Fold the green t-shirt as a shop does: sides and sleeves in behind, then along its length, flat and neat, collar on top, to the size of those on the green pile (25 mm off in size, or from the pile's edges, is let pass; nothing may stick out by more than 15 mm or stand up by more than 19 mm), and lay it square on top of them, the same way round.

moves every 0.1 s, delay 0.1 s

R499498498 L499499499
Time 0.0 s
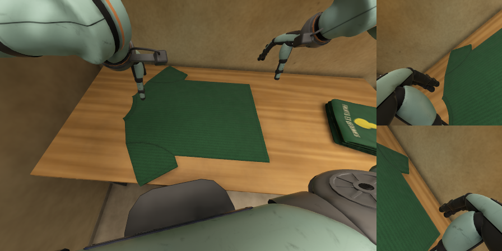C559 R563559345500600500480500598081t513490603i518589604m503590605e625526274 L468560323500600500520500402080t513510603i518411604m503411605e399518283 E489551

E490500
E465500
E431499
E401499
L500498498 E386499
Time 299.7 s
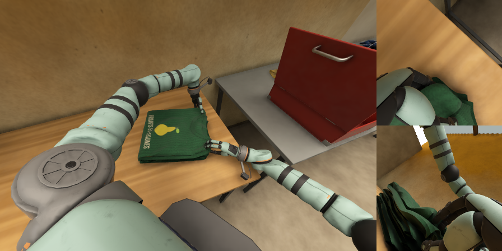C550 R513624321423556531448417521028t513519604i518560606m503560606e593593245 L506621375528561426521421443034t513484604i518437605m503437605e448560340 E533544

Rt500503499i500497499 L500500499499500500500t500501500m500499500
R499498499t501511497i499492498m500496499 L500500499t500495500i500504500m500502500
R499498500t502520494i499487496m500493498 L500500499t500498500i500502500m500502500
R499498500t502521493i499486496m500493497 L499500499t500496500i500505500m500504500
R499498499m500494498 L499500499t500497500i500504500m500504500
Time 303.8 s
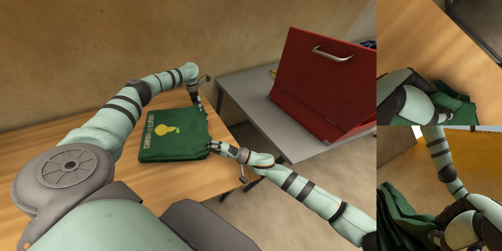C550 R512619319426556538450417525000t514535603i517548605m503547605e596595240 L505619377530558424521418446002t513472605i519458605m503457606e451560340 E533544

R501494495500502500500 L500494500
R501495495500502500500 L500495499
R501496496500502500500 L500495499500499500500
hold
hold
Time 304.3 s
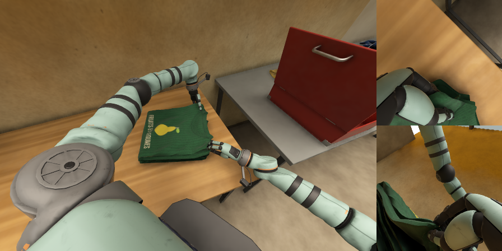C550 R513617317428556541451417528000t514535603i517548605m503547605e598595237 L505617378531558424522418447002t513472605i519458605m503457606e451559340 E533544

hold
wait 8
R501498497500501500500
R501498496 L499498499500499500500
R501498495500502500500 L499498499500498500500
R501498494 L500498499500498500500
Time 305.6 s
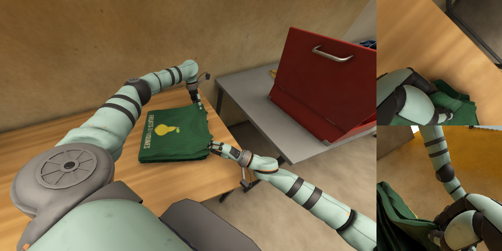C550 R513617317429557541451418528000t514535603i517548605m503547605e599595237 L505617378531558425522418447002t513472605i519458605m503457606e451559340 E533544

R501499494501501500500
R501499495501501500500 L500498499500499500500
R500498497500501500500
R500498498
L500498498
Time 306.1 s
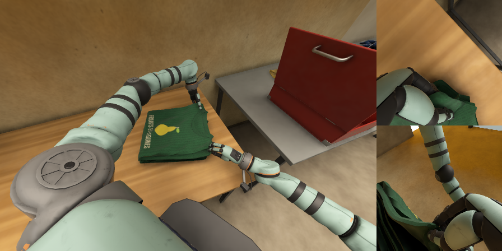C550 R514617315430556544452417529000t514535603i517548605m503547605e599596234 L505617378533557425524418448002t513472605i519458605m503457606e450559340 E533544

hold
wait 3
R501500498 L501500498
R501502498 L501503498
R501504499 L501504498501499500500
R502505499499500499500 L502504498
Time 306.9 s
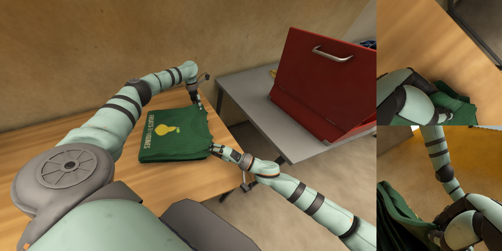C550 R514618315430556544452417529000t514535603i517548605m503547605e599597234 L505618378533557425524418448002t513472605i519458605m503457606e451559340 E533544

R502505499 L501505497502500501500
R501505499499500499500 L501505497503500501500
R500505499499500498500 L501504497503500501500
R500505500499500498500 L500504497503500501500
R500505501499500498500 L500504497502500501500
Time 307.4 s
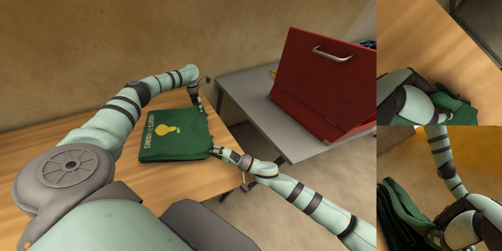C550 R514622315431559542449419531000t514535603i517548605m503547605e599597234 L506622378533561428525421444002t513472605i519458605m503457606e450561339 E533544

R500505501499500498500 L500503497502500501500
R500504501499500498500 L500502497502500501500
R499502500 L500501498502500501500
R499501499 L500500498
R500500499
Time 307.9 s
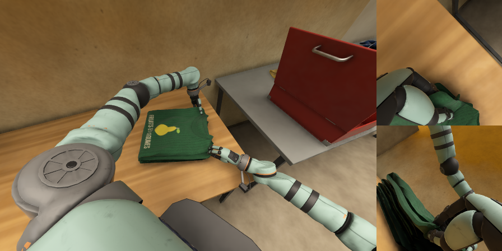C550 R514625316433562541447421532000t514535603i517548605m503547605e598596236 L506624377532564430527423442002t513472605i519458605m503457606e449561339 E533544

hold
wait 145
R500498499t502519492 L500497498t503473488i497518491
R499498500499500499500t501513495i500489496m500496498 L501496497501500500500t502478492i498513494m501506496
R499497500t500502499i500497498m500500499 L501496496t501491497i499500498m501498498
R499498500499500499500t499494501i500502500m500503500 L501497497501500501500t500496499i500496499m501496499
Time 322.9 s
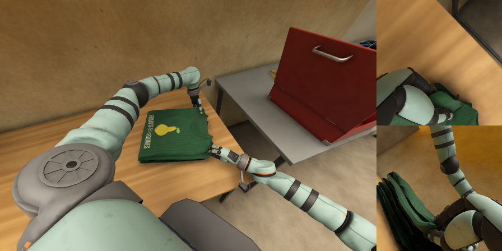C550 R514625316434563541446422532000t514535603i517548605m503547605e598596236 L506624377532564430526424441002t512472605i516457606m503457605e448561339 E533544

R499498500499500499500t499490501i500505500m500506500 L501497497t501503500i502488500m500491500
R499498500500500498500t499491502 L502496496t500501500i502495500m500496500
R499497500t499491501i500506500m500506500 L501496497501500500500t500507500i501490499m500491500
R499497500499500499500t500496500i500503500m500503500 L501496497t500503500i500498500m500494500
R499498499499500499500t500495500i500505500m500504500 L501496497t500507500i500494500m500489500
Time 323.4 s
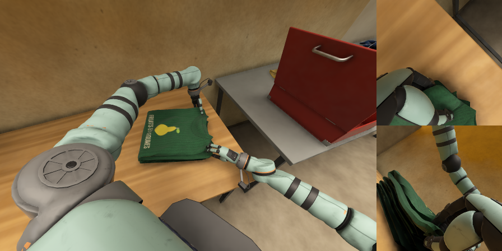C550 R513624317435565540445424533017t512524604i517554605m503554605e598594238 L507623376531566431527425440015t512474605i518446605m504447605e447560339 E533544

R499498499t500498500i500503500 L502496497t500503500i500499501m500493500
R499497500500500499500t500495500i500505500m500505500 L502496496501500500500t500507500i500494500m500489499
R499497500499500499500t500498500i500502500m500503500 L501496496t500503500i500498500m500495500
R499498500499500499500t500495500i500505500m500505500 L501496497501500501500t500507500i500493500m500491500
R499498500499500499500t500497500i500503500m500502500 Lt500503500i500497500m500496500
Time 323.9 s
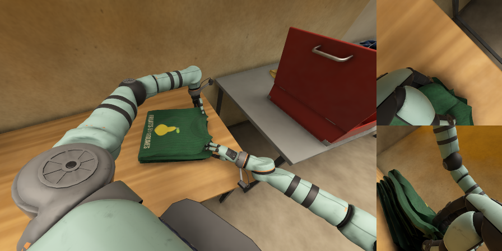C550 R513624317436566539443425535027t512520604i517559605m503559605e599592240 L507622375531566432527425440030t512481605i518441605m503435604e446559340 E533544

R502497498t500495500i500504500m500504500 L502497500501501500500t500507500i500493500m500492500
R505497496500499499500t500497500 L502497503501501500500t500503500i500497500m500497500
R507497496t500496500i500504500m500504500 L503498504502501501500t500506500i500495500m500494500
R508497496500498499500i500502500 L503498505502501501500t500503500m500497500
R508497495t501496500i500504500m500504500 L503498506502501501500t501505500i500496500m501495500
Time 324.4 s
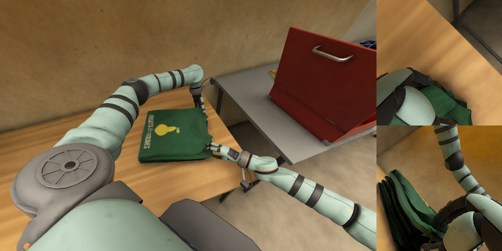C550 R515623316437568538442426534037t512515604i518564605m503564605e601590240 L509621377529568433527427437044t512487605i518434605m503428605e448559340 E533544

R509496495500498500500i500502500m500502500 L503498506503502501500m501497500
R510495495500498500500t500496500i500504500m501503500 L503497505503502501500t500504500i500497500
R510494495500498500500 L503497505503501501500t500503500i500497500
R510494495500498501500t500497500i500503500m500503500 L503497505503501501500m499502501
R510493496500498501500 L503496505503501501500t500502500i500498500m499502501
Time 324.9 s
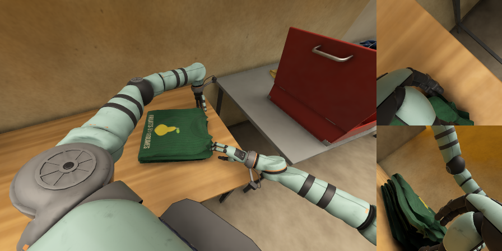C550 R520621314436568536440427532046t513510604i518569605m504568605e604587238 L510621381526572436527430433053t513492605i518429605m504425605e453559340 E533544

R510493496501498501500t500498500i500502500m500503500 L502496506504501501500
R509492496t500498500i500502500 L502496505504501501500t500502500i500498500
R509492496500499501500t500498500i500502500 L502495504503501501500
R508491497500498501500t500498500i500502500m500502500 L502494503503501501500t500502500m500499500
R507491498t500498500i500502500 L502495503503501501500
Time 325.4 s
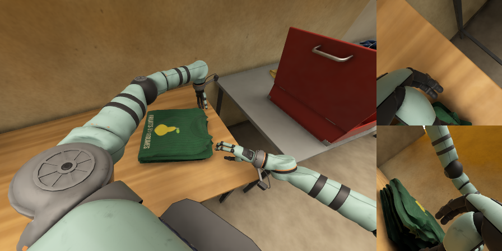C550 R525618313434567534441425530052t513507604i518571605m504571605e608584236 L511620385523576439527435429055t513495605i518427606m503427605e456558340 E533544

R507492498501499500500t500498500i500502500m500502500 L502496502502500501500i499499500m500498500
R506493498501498501500 L501496502502500501500m500499500
R504494498 L500495501
R502495498 Li500499500
L500498499501500500500
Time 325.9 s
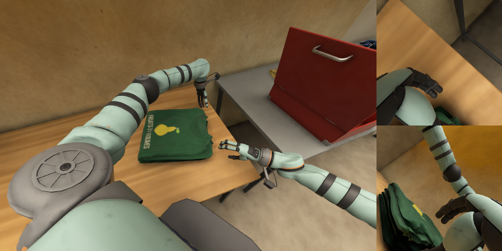C550 R528615312432566533441425528055t512505604i518573605m504573605e610581235 L512618387522578442528438427057t513496605i517426606m503426605e458557340 E533544

hold
R500499499 L500498498
hold
hold
L497491497500502500500t500501500i500499500m500499500
L495484497501503500500t500503500i500498500m500497500
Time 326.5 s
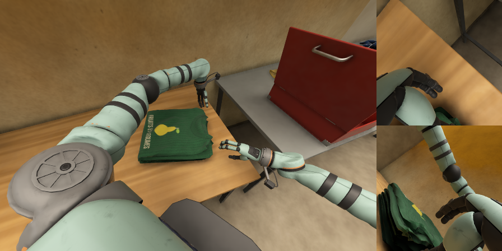C550 R528615312432566533441425528056t512505604i518573605m504573605e610581235 L512618387521579442527438426057t513496605i517425606m503426605e458557340 E533544

L493479497501504500500
L492478496501504500500t500503500i500497500m500497500
L491477496501505501500t500502500
L491477495500506501500t500503500i500497500m500498500
L490478493500507500500
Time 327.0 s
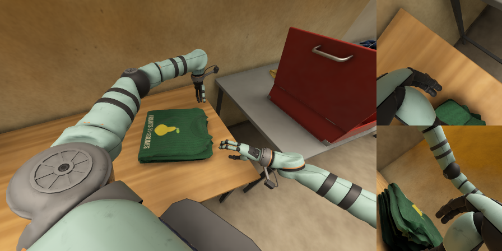C550 R528615312432566533441425528056t512505604i518573605m504573605e610581235 L508607385516580442521440423064t513499605i518422606m503422605e452551341 E533544

L489478492500508500500t500502500i500498500m500498500
L487478492500510500500m500498500
L487478491501511500500t500502500i500498500m500497500
L486478490501511500500
L485478490500511500500t500502500i500498500m500498500
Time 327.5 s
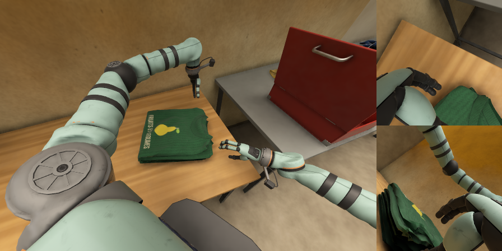C550 R528615312432566533441425528056t512505604i518573605m504573605e610581235 L501596381506581441507441420071t512502605i518419606m503419605e443546340 E533544

L485478489500512500500
L484478488500512500500t500502500i500498500m500498500
L482479488500512500500
L481480487500512500500t500503500i500498500m500497500
L482481486500511500500
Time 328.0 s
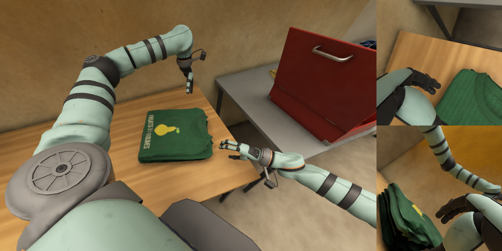C550 R528615312432566533441425528056t512505604i518573605m504573605e610581235 L492585376493581442489442419076t512505605i518416606m503417605e432540338 E533544

L481482487501511500500t500502500i500498500m500497500
L481484486500511500500
L481485485500511500500t500502500i500498500m500498500
L481487486500511500500
L481488486500510500500t501502500m500498500
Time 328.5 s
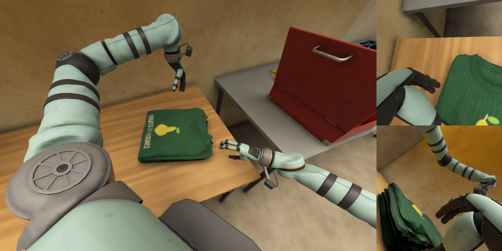C550 R528615312432566533441425528056t512505604i518573605m504573605e610581235 L481577369481582447472443423080t512508604i518414605m503413606e421535334 E533544

L482489486500509500500i500498500
L482492486500509500500t500501500
L483493487500508500500t500501500i500499500
L485494488500507500500i500499500m500499500
L486495489500507500500
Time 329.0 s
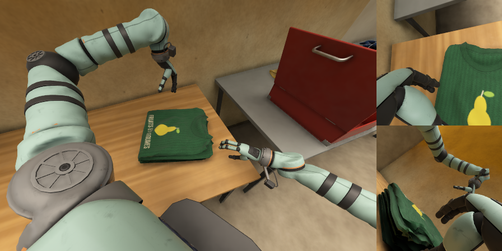C550 R528615312432566533441425528056t512505604i518573605m504573605e610581235 L471573362473583451459444428080t513510604i518413605m503412606e411532328 E533544

L488496490500506500500
L493497494
L498498497
L501498498500500501500
L501498499
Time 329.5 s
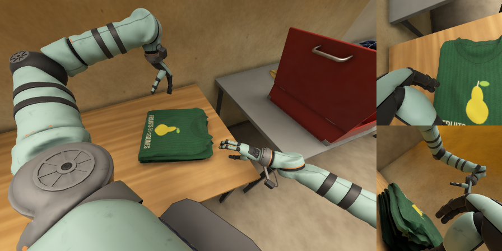C550 R529615312432566533441425528056t512505604i518573605m504573605e610581236 L466572359469583453454444431080t513510603i518412605m503411606e407530324 E533544

hold
hold
hold
R498499494499503498500t500499500
R495499490497505497500t500498500i500501500m500501500
R494499487496507497500
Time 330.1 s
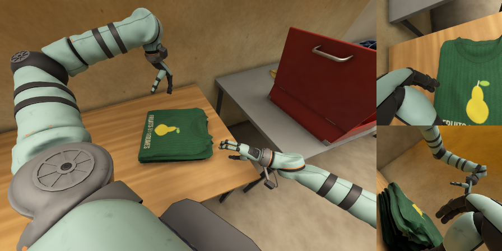C550 R528615312434567534440426530056t512505604i518573605m504573605e611581235 L466572359469583453454444431080t513510603i518412605m503411606e407530324 E533544

R493499486496508496500t500498500i500502500m500502500
R491499486496509495500
R491500486496510495500t500498500i500502500m500502500
R490502486495510495500
R490502487494510494500t500498500i500502500m500502500
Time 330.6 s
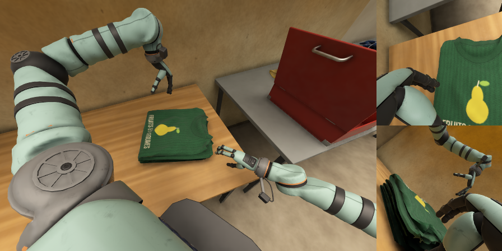C550 R524615305445575538441433545060t512503604i518575605m504575605e614579231 L466572359469583453454444431080t513510603i518412605m503411606e407530324 E533544

R490503488494511494500
R489504489495512494500t500498500i500502500m500502500
R489504490495512494500i500502500
R490505491494512494500t500498500i500502500m500502500e491506511
R490506492494512493500t500498500i500502500m500502500
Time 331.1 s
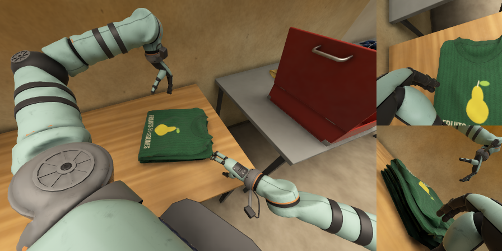C550 R519618299462584539446446564065t512501604i518578605m504578605e612580233 L466572359469583453454444431080t513510603i518412605m503411606e407530324 E533544

R491506493494512493500t500498500i500502500m500503500
R492506494494512494500
R492506495494511494500t500498500i500502500
R492506497494511495500
R492507499495511497500m500501500
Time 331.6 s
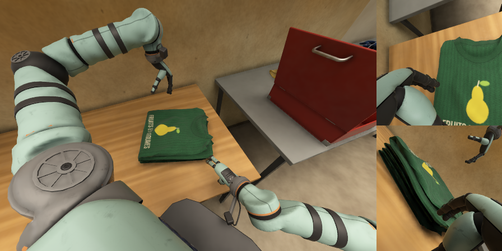C550 R514623296481592535456460581070t512498604i518581605m503581605e604587239 L467572359469583453454444431080t513510603i518412605m503411606e407530324 E533544

R492508501495509497500
R492508503495508497500t500499500i500501500m500502500
R493507504495508498500e483509508
R495506503496507499500e486507507
R497503503498504499500
